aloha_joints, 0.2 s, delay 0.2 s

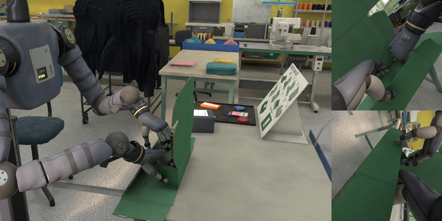R joints 22 31 -39 102 37 -47 -52, 568 -110 19, 63 -11 -77, 19 98 2, 0, tips 11 45 121, 16 57 126, 4 55 125, -12 53 121, -28 52 109. L joints 23 16 -41 112 12 -71 21, 515 11 66, 19 -10 -98, -87 46 -21, 56, tips 15 -11 124, 21 -82 126, 4 -82 125, -12 -82 122, -28 -84 109. Torso joints 700. Base. Camera 712 -1015 591, -15 93 -34, 99 17 2
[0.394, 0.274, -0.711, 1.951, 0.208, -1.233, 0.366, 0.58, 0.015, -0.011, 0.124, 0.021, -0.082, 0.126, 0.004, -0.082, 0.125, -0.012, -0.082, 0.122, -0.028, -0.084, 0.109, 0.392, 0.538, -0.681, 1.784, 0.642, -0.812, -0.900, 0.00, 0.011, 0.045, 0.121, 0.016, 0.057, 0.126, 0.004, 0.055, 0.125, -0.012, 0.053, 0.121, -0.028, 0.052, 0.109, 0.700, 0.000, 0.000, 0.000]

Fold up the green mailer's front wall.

[0.372, 0.293, -0.703, 2.043, 0.210, -1.297, 0.382, 0.52, 0.014, -0.018, 0.124, 0.021, -0.085, 0.126, 0.004, -0.086, 0.125, -0.012, -0.085, 0.122, -0.028, -0.087, 0.109, 0.391, 0.537, -0.696, 1.740, 0.661, -0.808, -0.917, 0.00, 0.019, 0.069, 0.108, 0.020, 0.035, 0.117, 0.004, 0.047, 0.121, -0.012, 0.051, 0.120, -0.027, 0.052, 0.109, 0.699, 0.000, 0.000, 0.000]
